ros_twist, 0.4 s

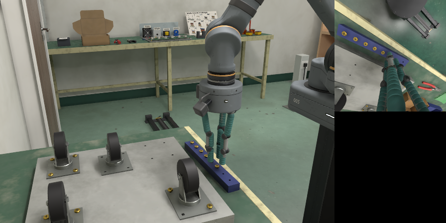R 447 50 834, 0 0 -100, -98 21 0, 20. Base. Camera 754 651 1215, -26 -90 -36, -96 29 -2

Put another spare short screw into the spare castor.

twist: {linear: {x: 0.000, y: 0.000, z: -0.031}, angular: {x: 0.00, y: 0.00, z: 0.04}}
gripper: {position: 0.020}
cmd_vel: {linear: {x: 0.000, y: 0.000}, angular: {z: 0.000}}
